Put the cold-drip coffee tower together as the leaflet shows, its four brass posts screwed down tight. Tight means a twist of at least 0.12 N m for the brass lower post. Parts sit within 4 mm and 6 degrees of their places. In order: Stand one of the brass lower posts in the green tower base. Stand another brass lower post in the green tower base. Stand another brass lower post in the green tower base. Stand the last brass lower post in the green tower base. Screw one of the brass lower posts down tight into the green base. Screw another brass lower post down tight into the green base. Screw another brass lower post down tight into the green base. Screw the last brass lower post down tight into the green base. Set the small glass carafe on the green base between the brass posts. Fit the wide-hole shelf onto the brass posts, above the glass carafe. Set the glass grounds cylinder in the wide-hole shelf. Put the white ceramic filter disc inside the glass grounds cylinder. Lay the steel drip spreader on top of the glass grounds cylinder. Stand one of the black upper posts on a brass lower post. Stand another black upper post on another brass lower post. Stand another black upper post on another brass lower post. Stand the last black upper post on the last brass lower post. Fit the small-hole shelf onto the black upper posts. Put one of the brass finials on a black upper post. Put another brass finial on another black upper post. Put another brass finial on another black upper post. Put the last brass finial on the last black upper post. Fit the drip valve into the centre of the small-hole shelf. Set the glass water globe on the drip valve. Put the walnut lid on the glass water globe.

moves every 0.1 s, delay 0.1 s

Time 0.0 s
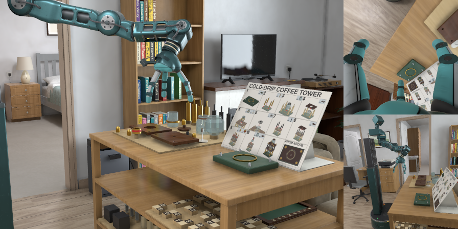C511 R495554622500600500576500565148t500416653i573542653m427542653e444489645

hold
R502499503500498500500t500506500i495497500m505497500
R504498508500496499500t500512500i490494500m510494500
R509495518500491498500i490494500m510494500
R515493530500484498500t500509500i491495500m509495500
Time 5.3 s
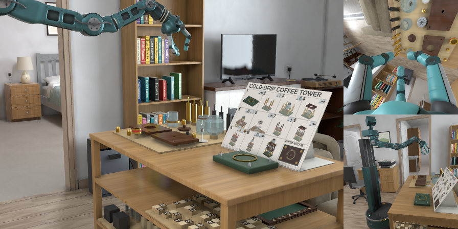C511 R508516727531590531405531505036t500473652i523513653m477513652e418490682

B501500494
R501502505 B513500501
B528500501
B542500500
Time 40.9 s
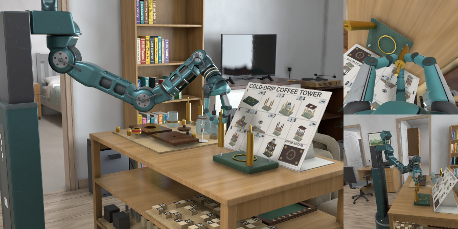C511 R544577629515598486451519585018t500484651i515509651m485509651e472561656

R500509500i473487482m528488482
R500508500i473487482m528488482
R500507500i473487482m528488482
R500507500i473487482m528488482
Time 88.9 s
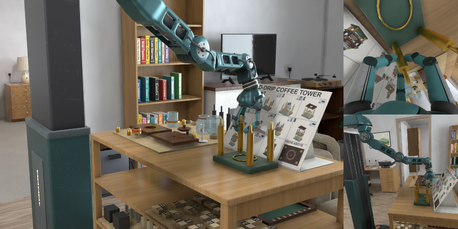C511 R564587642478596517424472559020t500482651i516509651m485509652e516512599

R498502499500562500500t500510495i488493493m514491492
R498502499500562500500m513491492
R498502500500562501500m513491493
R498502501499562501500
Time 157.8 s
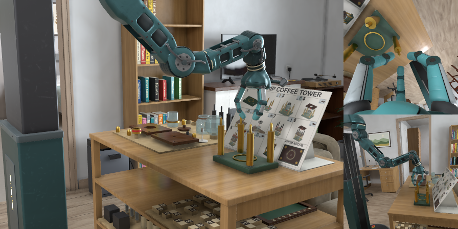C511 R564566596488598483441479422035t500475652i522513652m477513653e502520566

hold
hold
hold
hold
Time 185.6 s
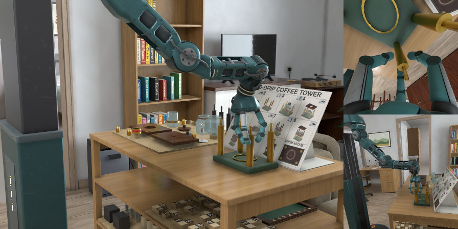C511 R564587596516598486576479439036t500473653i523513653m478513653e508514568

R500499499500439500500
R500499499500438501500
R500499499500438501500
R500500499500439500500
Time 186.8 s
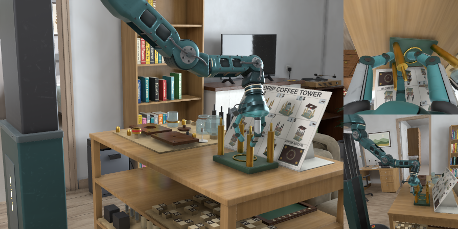C511 R564587596492598520464478591036t500474653i523513653m478513653e504518571

R500500501500439500500
R500500501500440500500t500503500i497498500m503498500
R501500500500451499500t500509500i492495500m508495500
R501500500500464499500t500508500i494496500m506496500
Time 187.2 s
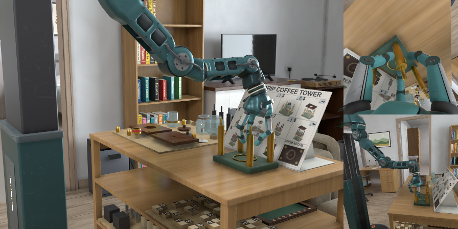C511 R564587596480598507408479532033t500476653i522512653m479512653e500521568

R500500500500481500500t500505498i493496497m507496497
R499500500500493500500t500508496i489494494m510494494
Rt500512494i485491491m516491491
hold
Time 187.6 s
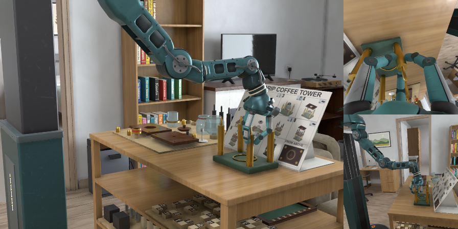C511 R564587596479598501403479509020t500481652i515509651m484509652e500522568

Rt500510496i490494495m512493494
Rt500508496i492495496m509495495
R500499500501502500500t500509496i490494495m511493494
R500499500500512500500t500510495i489493494m512492493
R499499499500525500500m513492493
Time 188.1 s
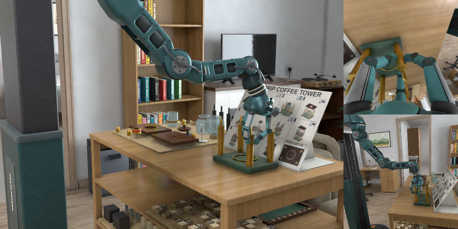C511 R564587596480598503403479511019t500481652i515509651m485509652e500522568

R499499499500541500500t500511495
R498499499500554500500
R498499499500560500500i488492493m514491492
R498499499500561500500t500513494i486491492m516490491
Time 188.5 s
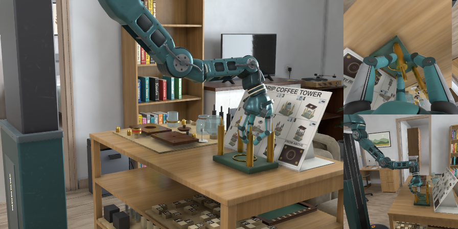C511 R564587596484598513421479558019t500481652i515508651m485509652e501520569

R498499499500561501500t500515493i484490490m518489489
R498499500500561501500t500516492i483490489m519488488
R498499500500561501500m519488488
R498499500500561500500m519488488
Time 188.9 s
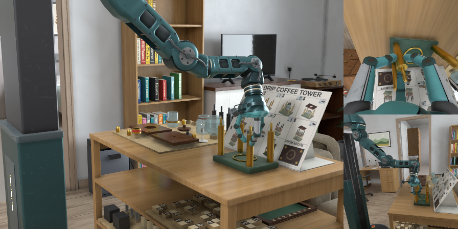C511 R564587596499598521494479598019t500481652i514508651m485509652e506515572

R498499500500561500500
R498499500500561501500i484490490m519488488
R498499501500562501500t500515493i484490490m519487488
R498499501500561500500i484490490m519487488
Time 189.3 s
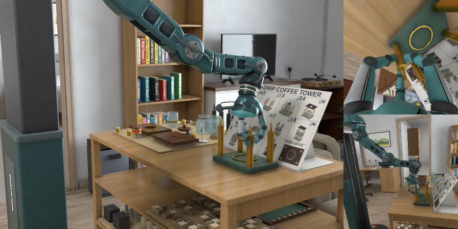C511 R564587596516598514571479567019t500482651i514508651m485509652e510511572

R499499501501561500500i484490490m519487488
R499499501501561500500i483490490m519487488
R499499501501561500500m519487488
R499499501501561500500m519487488
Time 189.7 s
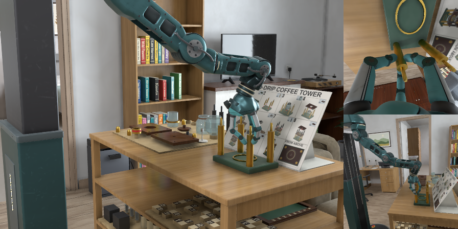C511 R564587596520598495595479478019t500482651i515508651m485509652e510512569

R500499501501562499500m519487488
R500499501500562499500m519487488
R500499500500562499500m518487488
R500499500501561499500m518487488
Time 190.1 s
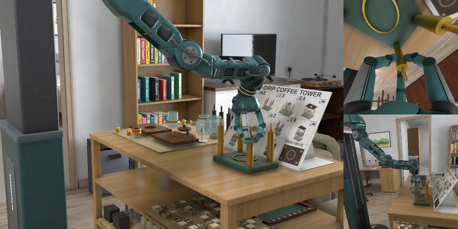C511 R564587596509598481545479413019t500482651i515509651m485509652e506517567

R500499500501557499500i482489489m518487488
R501499500500552498500i481488488m517488489
R501499499499544499500t500513493m517488489
R502499499500535498500m515489490
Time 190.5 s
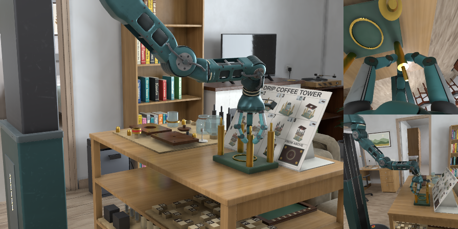C511 R564587597494598480479479404018t500483651i517510652m487508651e503520566

R502499498500526498500m514490490
R503499498499519498500i478486487m513491491
R502499498499511499500i477486486m513491491
hold
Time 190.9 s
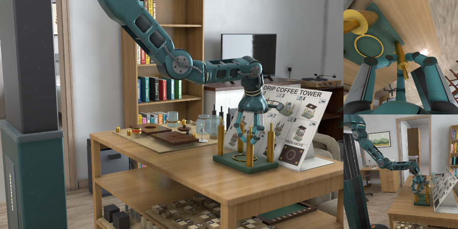C511 R564587597487598484443479421018t500483651i518510652m488507651e501522566

Ri477485486m514491491
Ri478486486
Ri478486486
Ri478486486
Ri478485486
Ri478485486
Ri478485486m515492491
Ri478485486m515492491
Ri478485486m515493491
Rt501513494i478485486m515493491
Rt500510496i483488490m511495494
Rt500503498i494496497m504498498
Rt500499500i501500500m499500500
Rt500499500i501501500
Rt500499500i502501500m499501500
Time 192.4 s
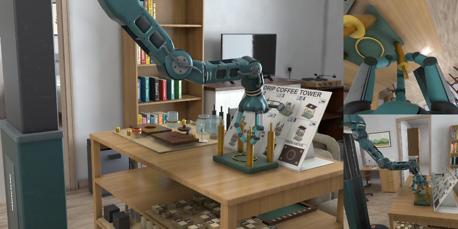C511 R564587597487598484441479422021t500481651i518511652m486508651e501522566

Rt500498500i502501500m498501500
Rt500497500i503502500m497502500
Rt500497499
hold
Rt500499500m497502500
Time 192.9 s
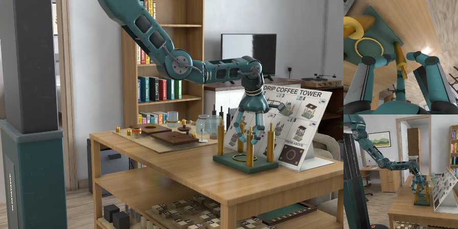C511 R564587596487598483441479422029t500477651i521512652m483510651e501522566

Rt500499501m496502501
Rt500498501m496502501
Rt500498501
hold
hold
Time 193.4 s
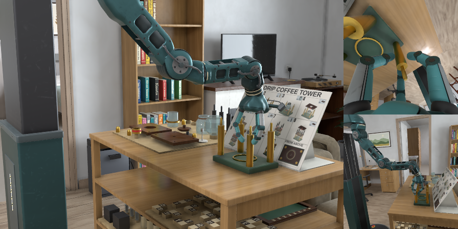C511 R564587596487598483441479422033t500475652i522513653m479512652e501522566

R500493500m499501500
R500485500
R500471500
R500460500
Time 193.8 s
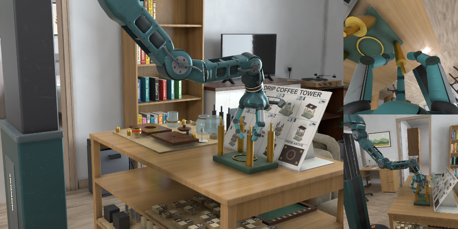C511 R564583596487598483441479422034t500474652i522513653m478513652e500522565

R500453502
R497453507500499500500
R490463521500495500500
R482478535499491501500
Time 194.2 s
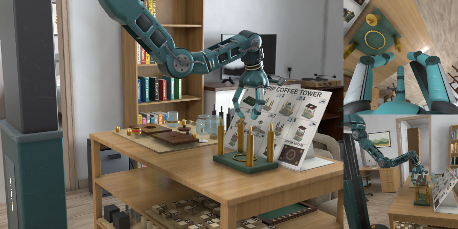C511 R563564598489598484442480421035t500474652i522513653m478513652e501521567

R473494549499487501500
R467504556500486501500
R464510553500486501500
R468512544500488500500
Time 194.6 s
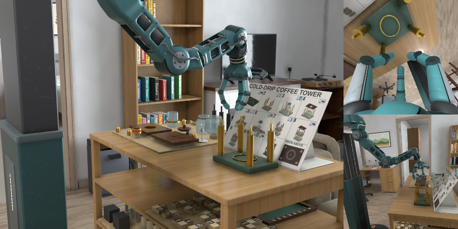C511 R550563621491598481459479411035t500474652i522513653m478513652e497519578

R477511528501491500500
R486509516501495500500
R494505506
hold
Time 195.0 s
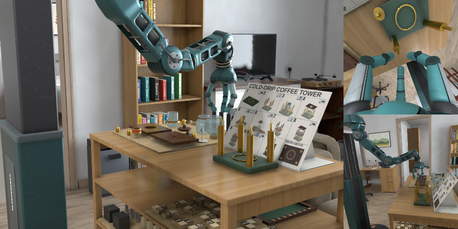C511 R543566629493598480467479408035t500474652i522513653m478513652e493520582

hold
hold
hold
hold
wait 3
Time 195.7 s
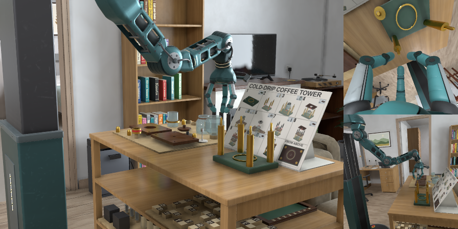C511 R543566629493598480467479408035t500474652i522513653m478513652e493520582

R501500500
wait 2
R500500500
hold
R500502500
R500511500
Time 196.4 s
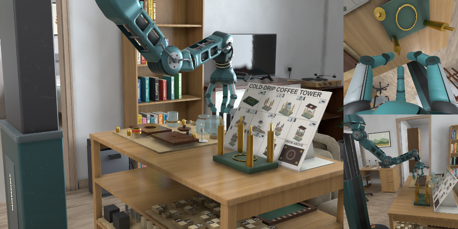C511 R544566629493598481467479408035t500474652i522513653m478513652e493520582

R499522500
R499531500
R500535500500499500500
R500535500
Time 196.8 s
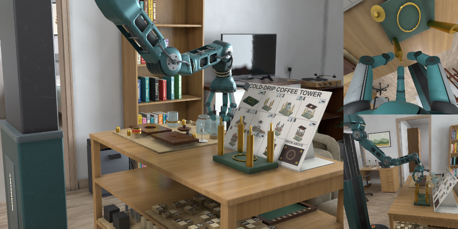C511 R543576629493598480467479408035t500474652i522513653m478513652e492521581

R500530500500498500500
R500519500500488499500
R499509500501475499500
R499503500501458500500
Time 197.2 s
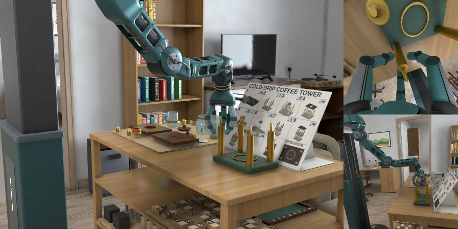C511 R544587629496598479478478405035t500474652i522513652m478513652e493520581

R499501499500446501500
R499499500500440500500
R499499499500439500500
R499499499500439500500
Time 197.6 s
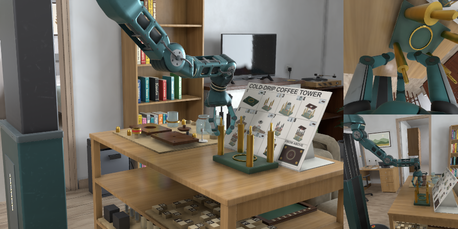C511 R543587629513598483559478422035t500474652i522513653m478513652e496517583

R499500499500439501500
R499500499500439501500
R500499499500438501500
R500500499500438501500
